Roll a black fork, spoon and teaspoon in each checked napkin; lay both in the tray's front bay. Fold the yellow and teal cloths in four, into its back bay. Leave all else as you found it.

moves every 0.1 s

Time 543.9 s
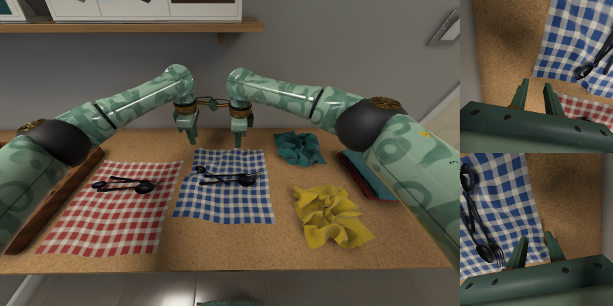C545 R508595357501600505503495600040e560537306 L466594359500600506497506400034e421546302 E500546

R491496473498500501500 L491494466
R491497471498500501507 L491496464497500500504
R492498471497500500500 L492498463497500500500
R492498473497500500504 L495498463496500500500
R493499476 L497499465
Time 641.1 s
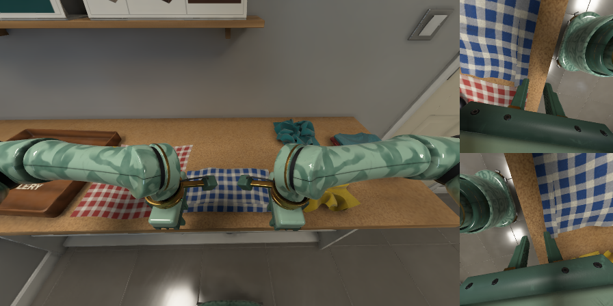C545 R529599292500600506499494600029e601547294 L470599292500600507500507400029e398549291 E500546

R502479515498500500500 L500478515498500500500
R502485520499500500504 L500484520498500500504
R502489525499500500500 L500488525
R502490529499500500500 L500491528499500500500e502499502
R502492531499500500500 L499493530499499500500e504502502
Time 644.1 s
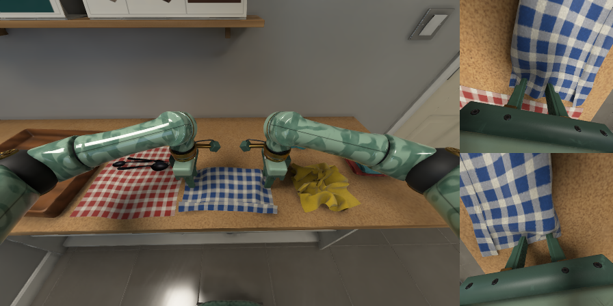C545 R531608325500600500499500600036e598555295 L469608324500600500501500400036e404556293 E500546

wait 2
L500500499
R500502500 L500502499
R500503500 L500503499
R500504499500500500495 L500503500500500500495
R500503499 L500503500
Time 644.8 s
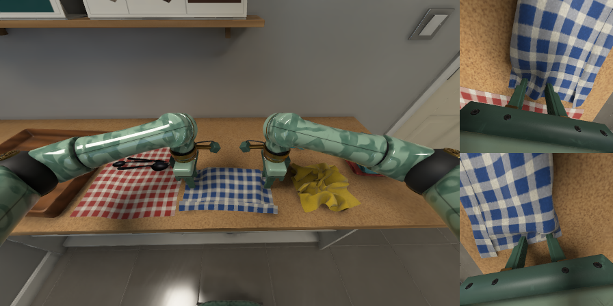C545 R531609325500600500499500600036e597556294 L469609324500600500501500400034e404557293 E500546

R500503499 L500503499
hold
R500504499499500500496 L500503499499500500496
R500503499
R500503498499500500495 L500503498499500500495
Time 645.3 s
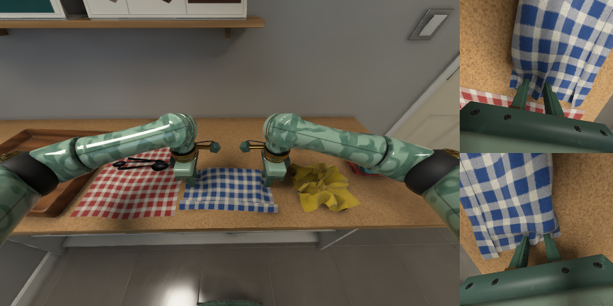C545 R531609325500600500500500600028e597556295 L469609325500600501501501400027e404557293 E500546

hold
R500503498499500500496 L500503498499500500496
hold
R500503499499500500495 L500503498499500500495
hold
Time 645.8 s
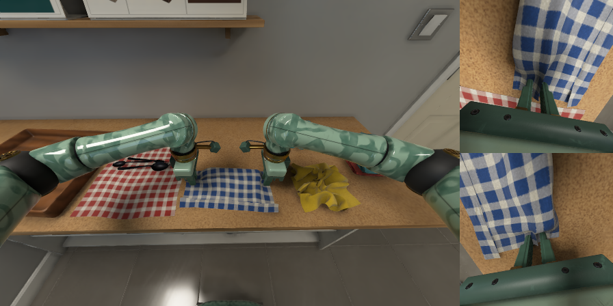C545 R531609325500600500500500600015e597556295 L469609325500600501501501400015e404557293 E500546

R500503499500500500496 L500502498499500500496
L500503498
R500502499499500500497 L500503498499500500497
hold
R500503499500500500497 L500503498499500500497
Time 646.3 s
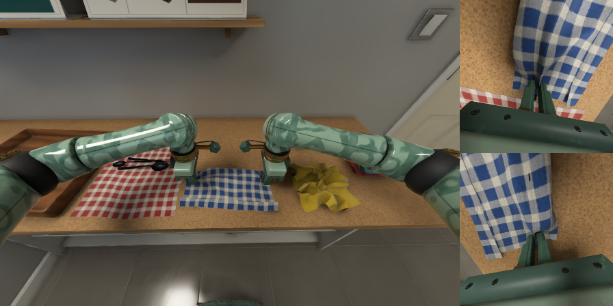C545 R531609325499600500500500600008e597556295 L469609325500600501501501400009e404557293 E500546

hold
R501503500500500500497 L500503499499500500497
hold
hold
R500503500499500499505 L500503499499500500505
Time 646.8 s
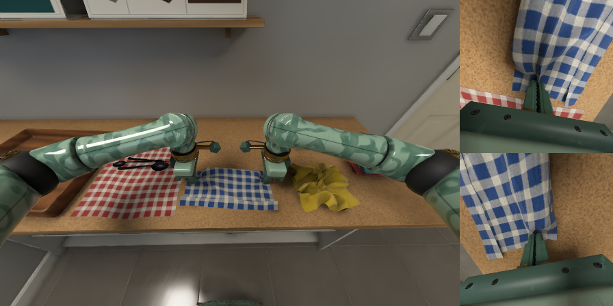C545 R531609325499600500500500600002e598556295 L469609324500600501501501400003e404557293 E500546

hold
hold
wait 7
R501500500 L500499500
R501496501 L500496500
R500493501501499500500 L500492501
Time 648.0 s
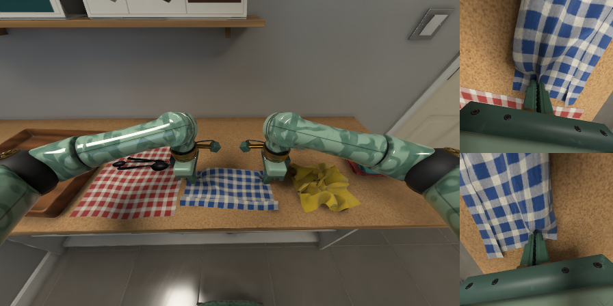C545 R531608325500600499500501600002e597555295 L469608324500600500501500400003e404556293 E500546

R500490500 L500490500
R500490500 L500490500
R500491501 L500492500
L500494500
R500498500 L500497500
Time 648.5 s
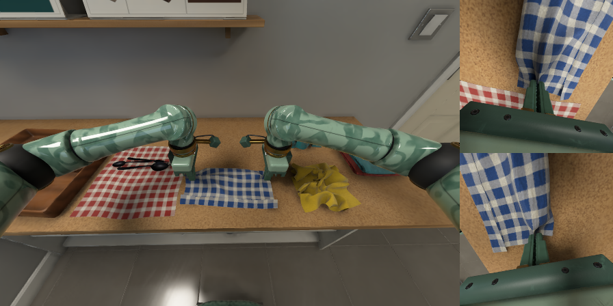C545 R531604325500600500499500600002e598552295 L469604325500600500501500400003e404553294 E500546

hold
hold
hold
R500499499500500500540
R500499499500500500540
R500500500500500500540
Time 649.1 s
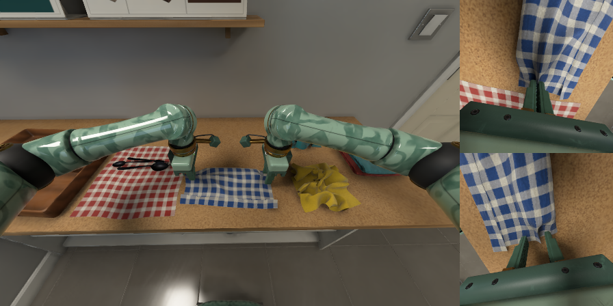C545 R531604325500600500499500600042e597552295 L469604325500600500501500400003e404553294 E500546

R500500500500500500513
hold
hold
hold
hold
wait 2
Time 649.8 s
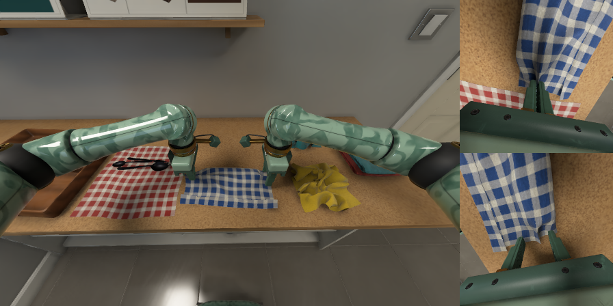C545 R531604325500600500499500600045e597552295 L469604325500600500501500400003e404553294 E500546

R501503497503500500500
R502506496505500500500
R502508497
R501509499
R500506499
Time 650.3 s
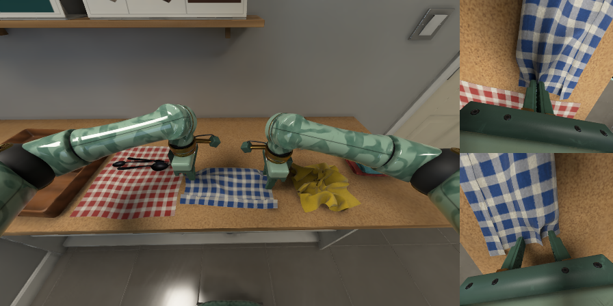C545 R532608325500600505499495600045e599555294 L469604325500600500501500400003e404553294 E500546

hold
hold
R500500500
hold
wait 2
R500501499
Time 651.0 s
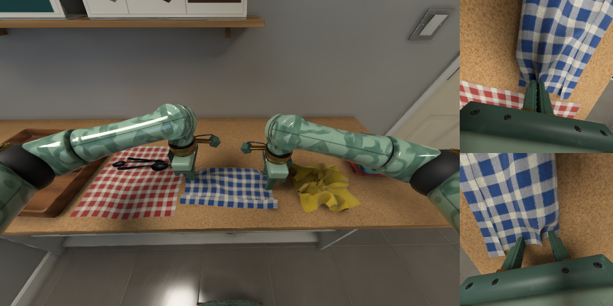C545 R532608324500600504499496600045e599555294 L469604325500600500501500400003e404553294 E500546

R500503499
R500504500
R500504500
hold
hold
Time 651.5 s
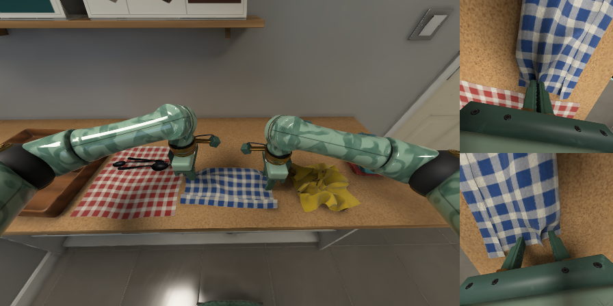C545 R532609325500600504499496600045e599556294 L469604325500600500501500400003e404553294 E500546

R500504500
R500504500501501500495
hold
R500503501
hold
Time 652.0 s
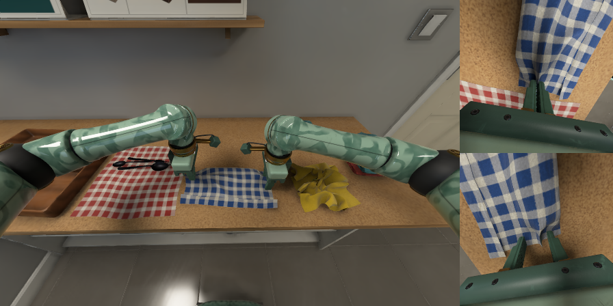C545 R532609324500600504499496600040e599556294 L469604325500600500501500400003e404553294 E500546

R500503501501500500495
R500504502
R500503502501500500496
hold
R500503502501500500495
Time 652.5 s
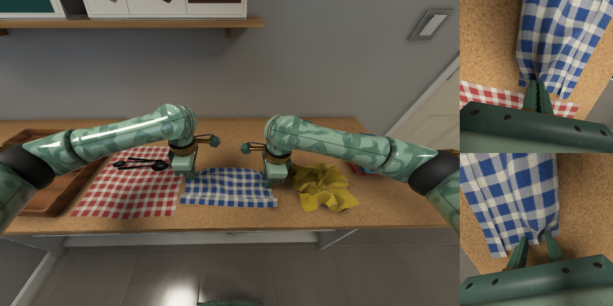C545 R532609325500600503499497600032e598556294 L469604325500600500501500400003e404553294 E500546

hold
R500503502501500501495
hold
R501504502501500500496
hold
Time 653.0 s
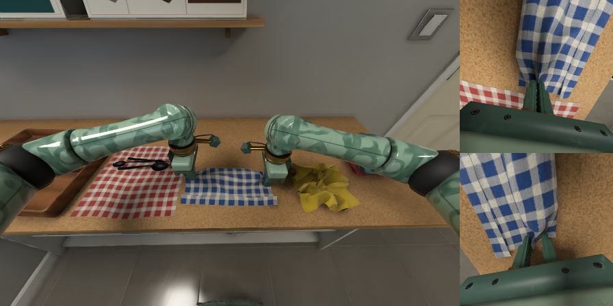C545 R532609325499600504499496600020e599556294 L469604325500600500501500400003e404553294 E500546

R501503503501500500495
hold
R501504502501500500495
R501504502
R501503502501500499497
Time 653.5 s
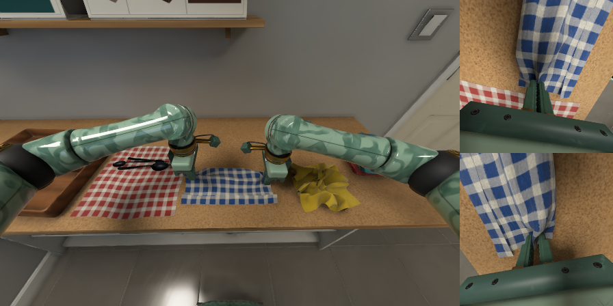C545 R532609325499600504499496600011e599556294 L469604325500600500501500400003e404553294 E500546

hold
R501504502500500500497
hold
R501504501500500500497
hold
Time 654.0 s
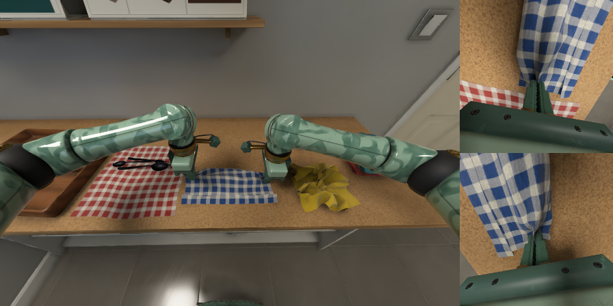C545 R532609326499600504499496600002e598556294 L469604325500600500501500400003e404553294 E500546

R500503501
R500503501501500499505
R501504501
hold
hold
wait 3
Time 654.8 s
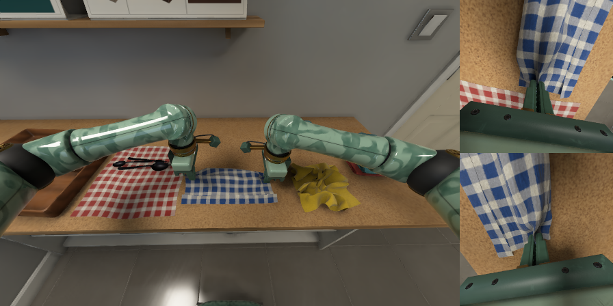C545 R532609326500600504499496600002e598556294 L469604325500600500501500400003e404553294 E500546

R500498501499500500500
R499495502
R498492502498500500500
R497490501498501500500
R495490502
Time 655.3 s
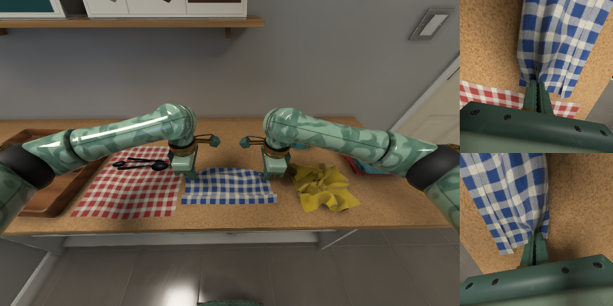C545 R531606327500600502500498600002e597554295 L469604325500600500501500400003e404553294 E500546

R493492503499500500500
R491494503
R491495503499500500500
hold
R498499500
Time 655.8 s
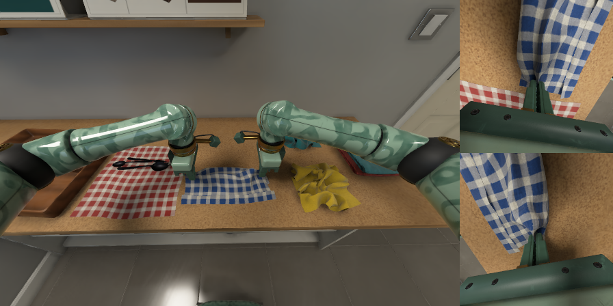C545 R527603328500600500499500600002e593551298 L469604325500600500501500400003e404553294 E500546

hold
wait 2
R498499499
R495499499
R493499499
R494499499
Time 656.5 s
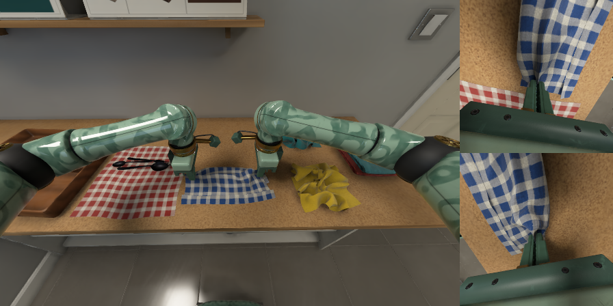C545 R526603328500600500500500600002e592551298 L469604325500600500501500400003e404553294 E500546

R496499499
hold
hold
hold
R500499500500500500522
hold
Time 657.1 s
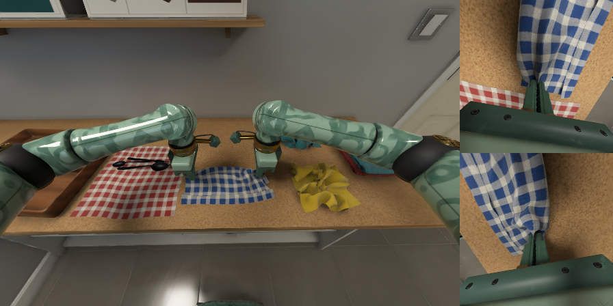C545 R525603328500600500500500600002e591551299 L469604325500600500501500400003e404553294 E500546

hold
hold
hold
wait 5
R504494499500499500504
R508490499500499500510
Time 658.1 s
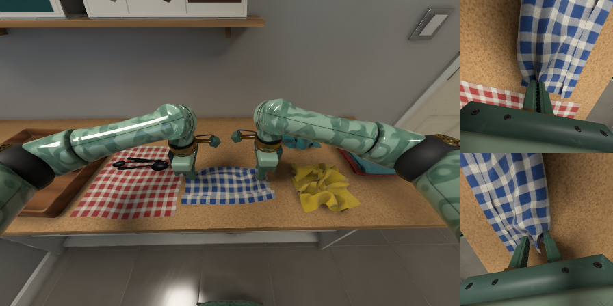C545 R526602328500600500499500600034e592551298 L469604325500600500501500400003e404553294 E500546

R511491500
R512496500499500500506
R513500500
R513503500500500500500
R509502500
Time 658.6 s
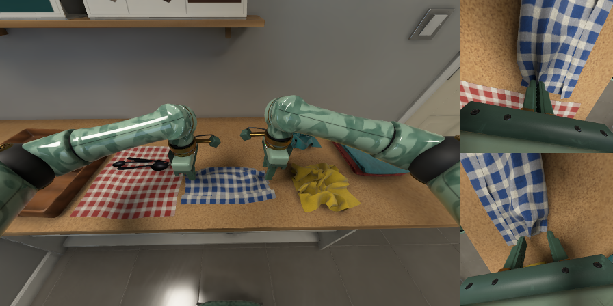C545 R532601328500600500499500600040e597550296 L469604325500600500501500400003e404553294 E500546

R504501500
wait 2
R500499499
hold
R500500499
R499504499500500502500
R498508499500501503500
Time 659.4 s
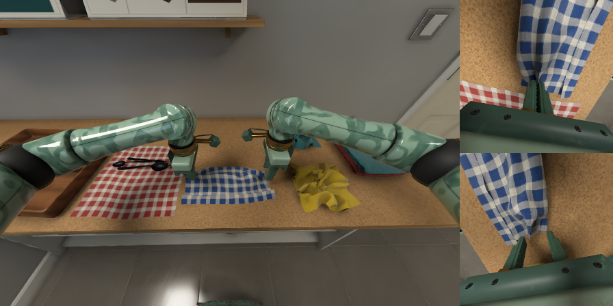C545 R532602328498600499499500600040e598550296 L469604325500600500501500400003e404553294 E500546

R497510500501501504500
R498510500
R499510499500500502500
R499510499
R499506500
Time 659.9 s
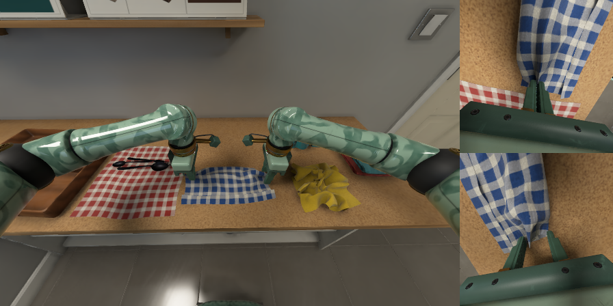C545 R531608328495600500499500600040e598555294 L469604325500600500501500400003e404553294 E500546

R500503499
hold
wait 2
R500500500
R500502500
R499503499
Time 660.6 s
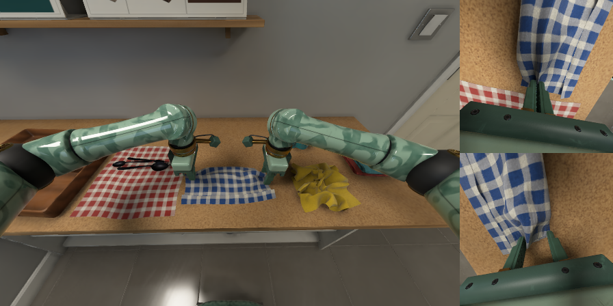C545 R531609328495600500499500600040e598556294 L469604325500600500501500400003e404553294 E500546

R499503499
R500503499
R500504500
R500504500500500500495
hold
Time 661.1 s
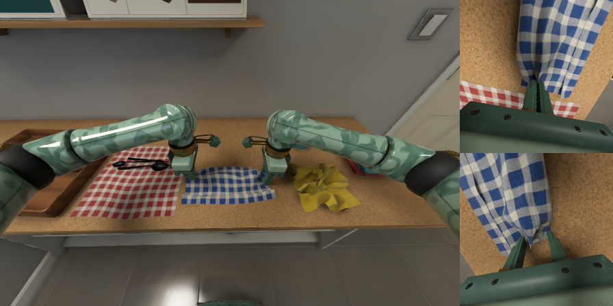C545 R531609328495600500499500600038e598556294 L469604325500600500501500400003e404553294 E500546

hold
hold
R500503500501500500495
hold
hold
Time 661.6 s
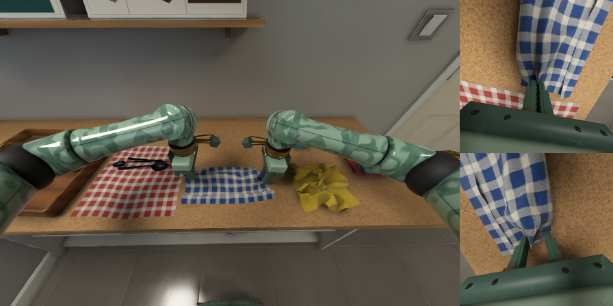C545 R531609328495600499499501600031e598556294 L469604325500600500501500400003e404553294 E500546

hold
R501503501501500500496
hold
hold
hold
R500504501501500500495
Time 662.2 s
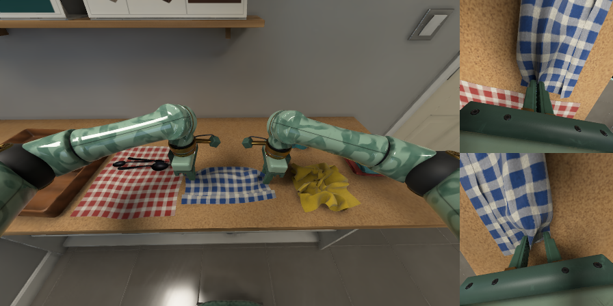C545 R531609328494600500499500600027e598556294 L469604325500600500501500400003e404553294 E500546

hold
R501503501
hold
R501503501500500499496
hold
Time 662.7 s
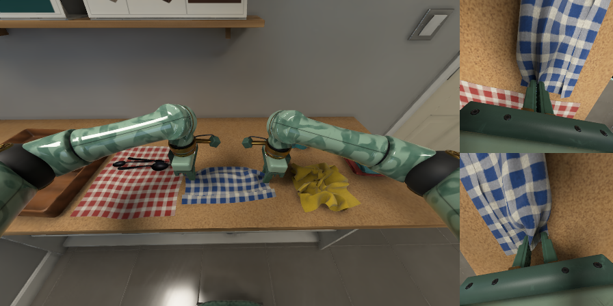C545 R531609328495600499499501600019e598556294 L469604325500600500501500400003e404553294 E500546

R500504501
hold
R501503501501501500495
hold
hold
hold
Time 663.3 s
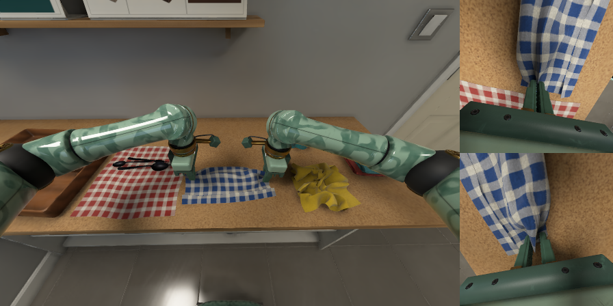C545 R531609328495600500500500600015e598556294 L469604325500600500501500400003e404553294 E500546

R501504500500500500496
hold
hold
R501503501
R501503501501500500497
hold
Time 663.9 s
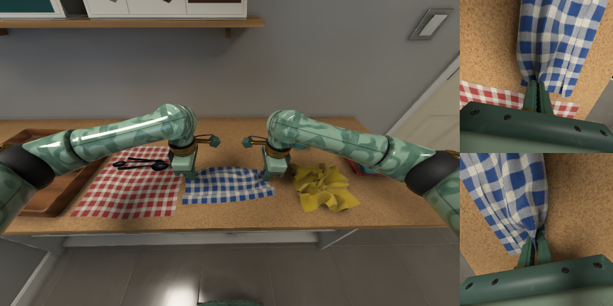C545 R531609328494600500500500600008e598556294 L469604325500600500501500400003e404553294 E500546

R501504500
hold
R501504500500500500497
R501503500
R500500500500500500504
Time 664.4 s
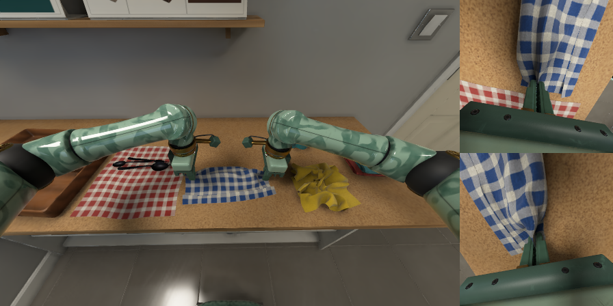C545 R531609328494600500500500600002e598556294 L469604325500600500501500400003e404553294 E500546

hold
hold
hold
hold
R500500499500500500522 L500500500500500500523
hold
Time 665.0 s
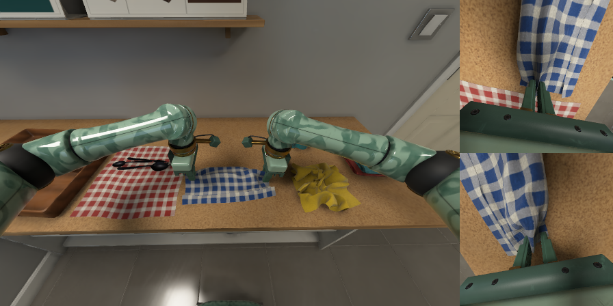C545 R531609328494600500500500600025e598556294 L469604325500600500501500400021e404553294 E500546

hold
hold
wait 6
R501499500500500500503 L500499499500500500503
R501490500500500498500 L500496499
R502481500500500496503 L500493499
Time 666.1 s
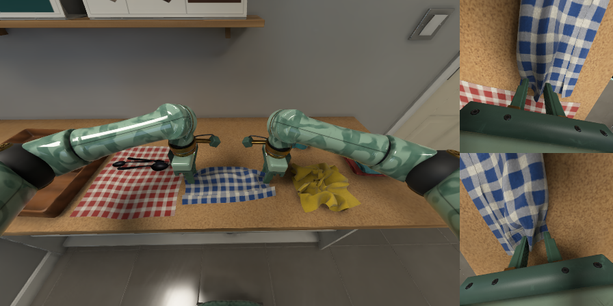C545 R531608328495600500500500600028e598555294 L469604325500600500501500400029e404553294 E500546

R501478499500502496500 L500490499500497500500
R501479498500505497503 L500489498500494500505
R501480497500510498500 L500486497501490500500
R500481496499514499504 L500484494500486500504
R500483494499517500500 L500482492500484500500
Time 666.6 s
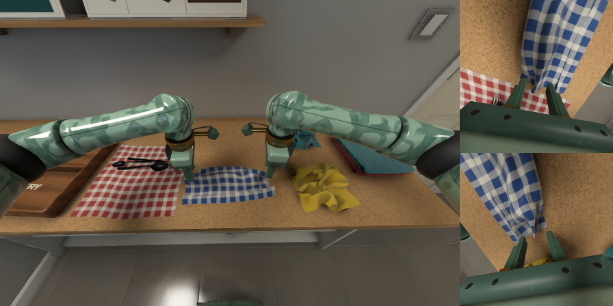C545 R532597328500600500513500599038e597546296 L469597324500600500515500401038e403547295 E500546

R500486493500517500500 L500484492500483500500
R500491493500517500500 L499489492500482500500
R500496493499517500500 L499495492500482500500
R500499494499517500500 L500498492500481500500
R500500494500517501503 L501500492500481500503
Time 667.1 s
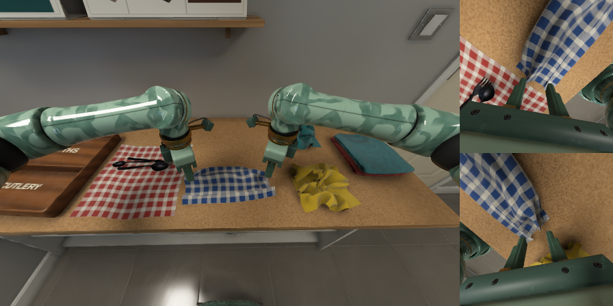C545 R532593325500600500540500592038e599540296 L469593320500600500543500409038e401541294 E500546

R500499494500518501500 L500500492500481500500
R500499493500518500500 L499500492500481500500
R500500493499517500500 L500499492500480500500
R500501494500517500500 L500500492499480500500e498497499
R500501494500517500500 L500500492500481500500
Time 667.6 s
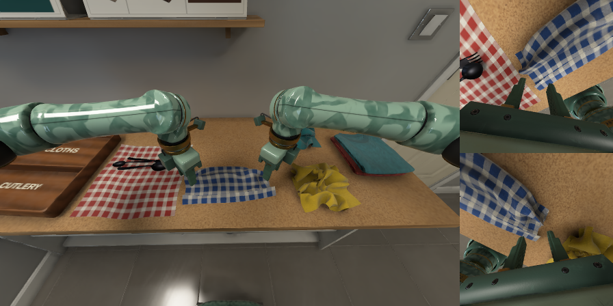C545 R532593322500600500567500574041e600537296 L469593316500600500572500430041e400537294 E500546

R499501494499517500500 L500501492500481500500
R499500494499517500500 L500501492500481500500
R499501494500517500500 L500502492500482500500
R500501494500516500500 L500502493500482500500
R500502494500515500503 L500501493500483500503
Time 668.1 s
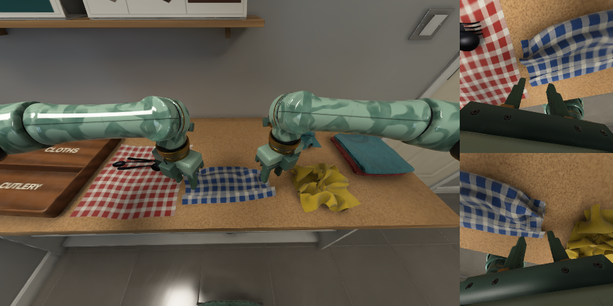C545 R531594318500600500588500547041e600534295 L469594312500600500592500461041e400535293 E500546

R500502495500515500500 L500502493500483500500
R499502495500514500500e501501500 L499502493500484500500
R499502495499514500500 L499502493500485499500
R499503495499513500500 L500503494500486500500
R499502495500512500500 L500502494500486500500
